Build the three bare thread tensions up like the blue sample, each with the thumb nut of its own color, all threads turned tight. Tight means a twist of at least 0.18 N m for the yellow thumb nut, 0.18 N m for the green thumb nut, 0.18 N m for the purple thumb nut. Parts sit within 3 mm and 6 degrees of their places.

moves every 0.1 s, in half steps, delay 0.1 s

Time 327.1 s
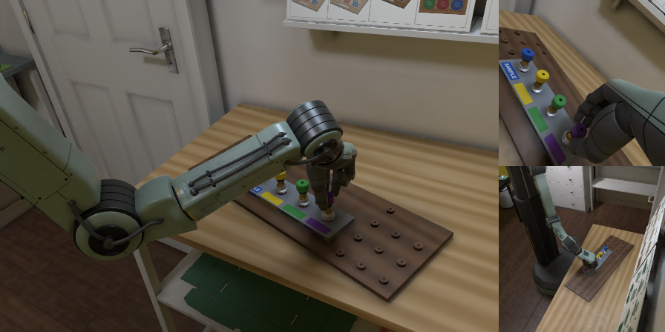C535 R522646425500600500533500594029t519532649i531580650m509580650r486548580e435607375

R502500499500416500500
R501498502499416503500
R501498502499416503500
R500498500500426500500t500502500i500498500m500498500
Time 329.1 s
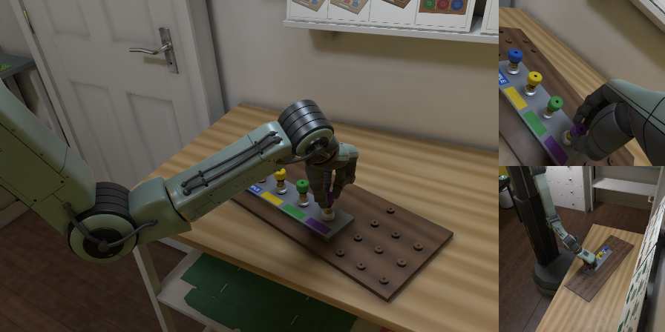C535 R522646425500600500562500578018t519537648i531574650m508575650r486550569e426610375

R500500500499566498500r500502499
R500500500499564498500
R500498500500564500500
R500500500500564500500
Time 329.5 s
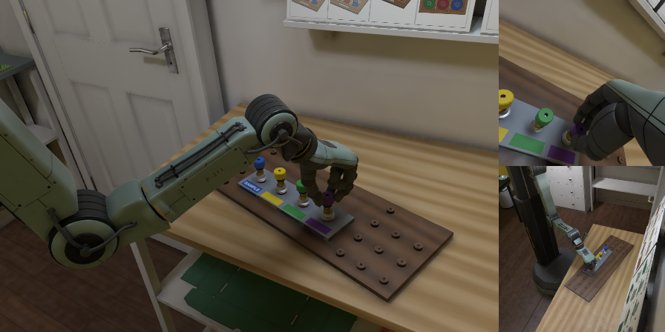C535 R522646425500600500589500545018t519537648i531575649m508575650r486552568e420612376

R500500500500566500500
R500498500498566501500
R500500500498566501500
R502500499500570500500
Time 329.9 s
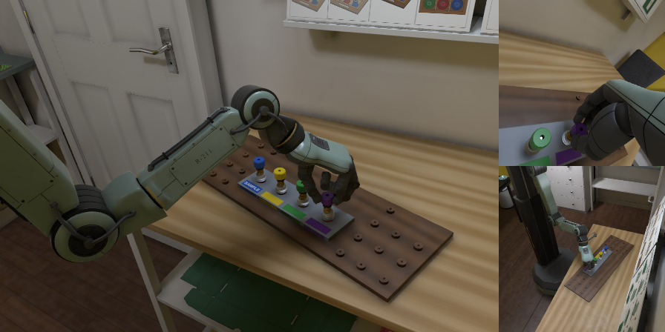C535 R522646425500600500600500491018t519537648i531575649m508575650r486552567e421611382

R502498499500574500500
R502500499498576501500
R500500500498578501500
R500498500498580501500
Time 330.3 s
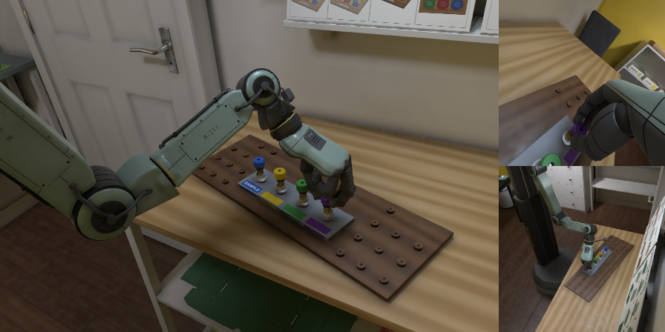C535 R522646425500600501583500445018t519537648i531574649m508574650r486552567e426608389

R502500499498582501500
R502500499498582501500
R499498498500564500500
R499498498501530502500
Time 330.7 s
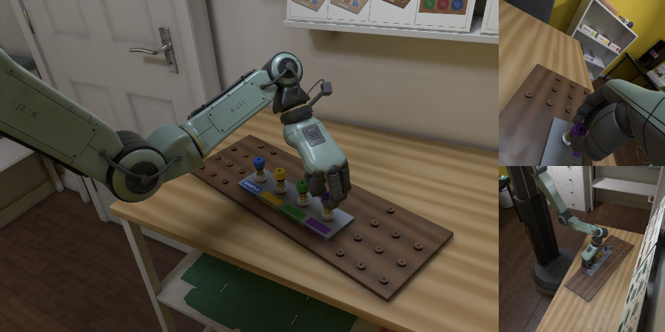C535 R522646425501600500530500405018t519537648i531574649m508574650r486552567e441596402

hold
Rt501511497i499495499m500495498
Rt501513496i499494498
Rt500507498i499497499m500497499
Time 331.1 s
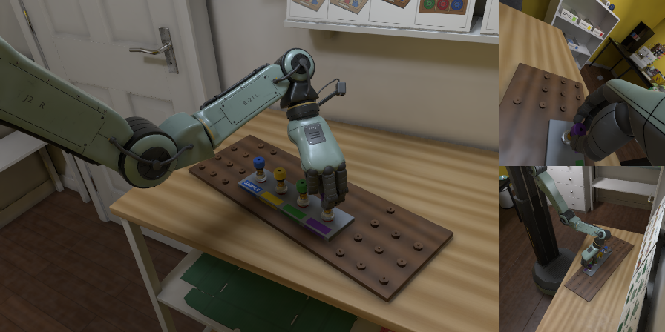C535 R522646425500600500523500403019t519537648i531575650m508574650r486552567e443596402

R499500498500498500500t500501500i500499500m500499500
Rt500499500i500501500m500501500
hold
R500500500500496500500i500501500m500501500
Rt499500500i500501500m500502500
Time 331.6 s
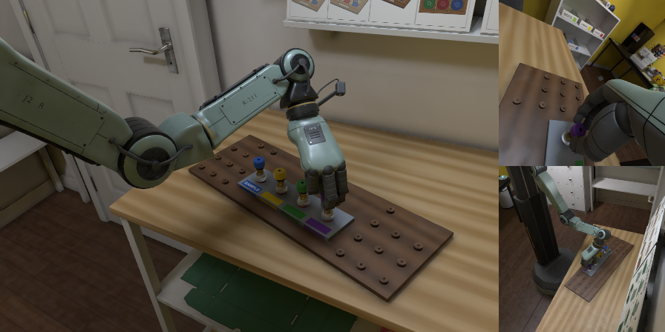C535 R522646425500600500524500403022t520534649i531576650m508575650r486552567e442596402

R500500500500478500500t500498500i500503500m500503500
R500500500500446500500
R497500499502426499500i500501500
R497498499502420499500m500502500r500498503
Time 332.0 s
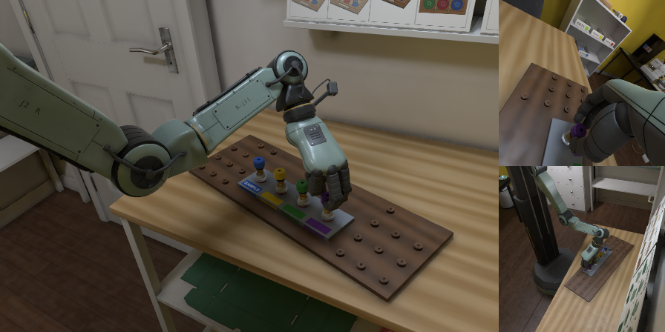C535 R522646425499600500543500410026t519533649i531578650m508578650r486552567e438599399

R499500498500418500500i500501500r500497507
R500500500500418500500r500497508
R502500499502422499500r500499507
R500500500502426499500i500501500r500500505
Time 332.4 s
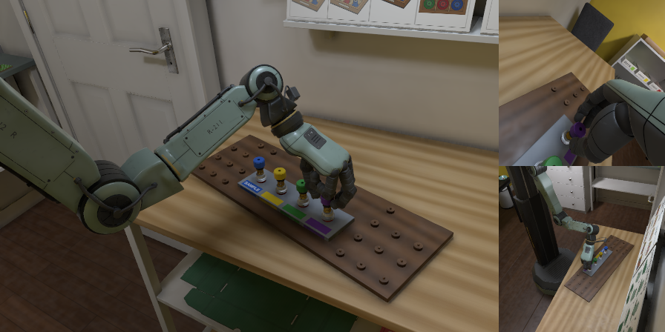C535 R522646425499600499587501451028t520532648i531579650m508580650r486549574e426608388

R500500500502430499500
R500500500502434499500
R502500499502434499500r500500501
R502500499502434499500
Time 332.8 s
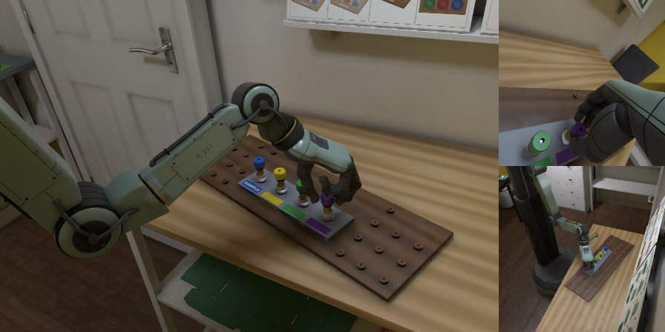C535 R522646425499600499600501502028t520532648i531580650m508580650r486549579e420611380

R500500500503436501500
R500500500503436501500
R502500499503436501500
R502500499503434501500
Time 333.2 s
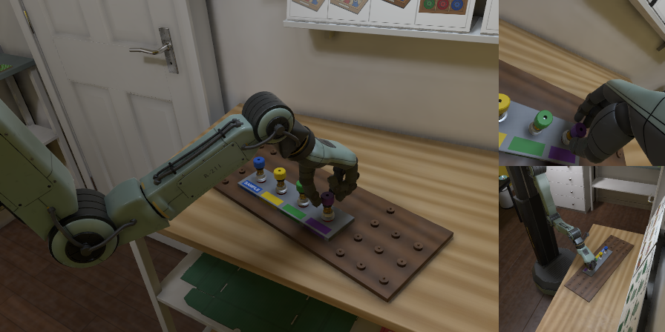C535 R522646425500600499587500550029t520532648i531580650m508580650r486549580e421611376

R502500499500432500500
R502500499500430500500
R502498499501428502500
R502498499501426502500
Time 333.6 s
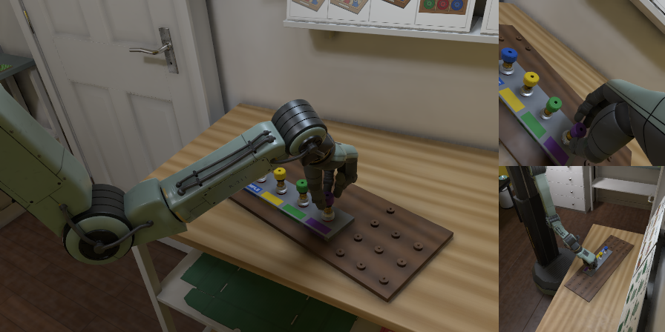C535 R522646425501600499551500586029t520532648i531580650m508580650r486549580e430609375

R500500500501422502500
R502500499501418502500
R503498501499416503500
R501498502498416501500
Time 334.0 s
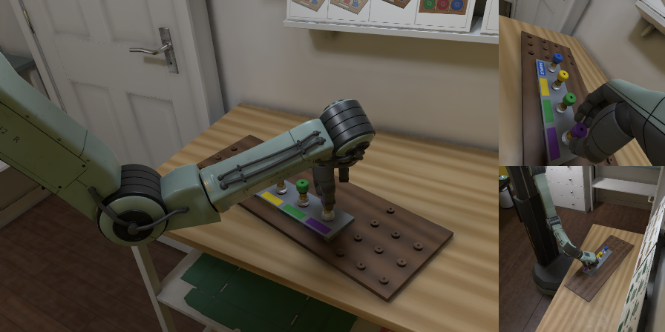C535 R522646425501600500494500600029t520532648i531580650m508580650r486549580e446601377

R499498503500420500500t500501500m500499500
R500498500500448500500t500504500i500496500m500495500
R499498498498482501500
Rt500504500i500496500m500495500
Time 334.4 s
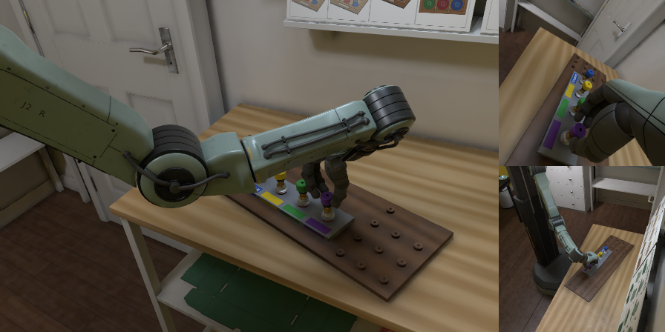C535 R523646425501600501443500582026t520534648i531579650m508578650r486549580e460590382

Rt500499500i500496500m501500500
R500500500500504500500i500496500
R500500500500508500500i500498500m500500499
R500500500500536500500t501508498i499498499m499495498r500500499
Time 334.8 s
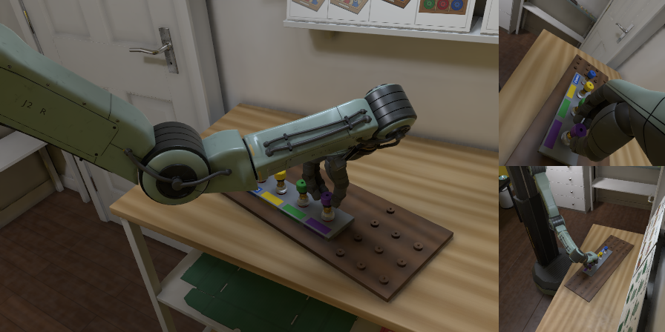C535 R522646425500600500443500582022t519534649i531574650m509577650r486549580e461589382

R500500500500566500500t502514497i499496498m499493498r500500496
R499500498500582500500
R499500498500586500500t501513497i499494498m500494498r500500496
R498500501500584500500t501514496i498493498m500492497r500500497
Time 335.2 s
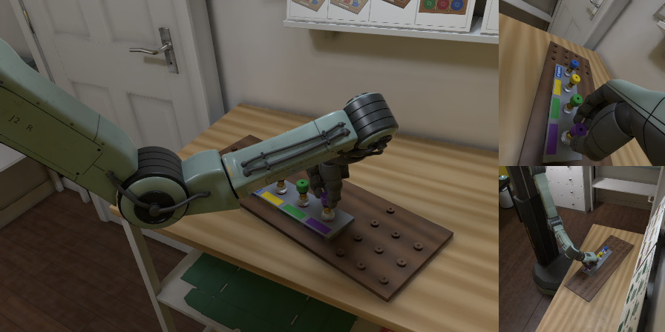C535 R522646425500600500482500598019t519537648i531575649m508575650r486549576e450598378

R498500501502580499500t501515496i498492498m500491497r500500497
R498500501501578497500t502517495i498491497m500490496r500501497
R500500500499574498500r500501497
R500500500499570498500r500501497
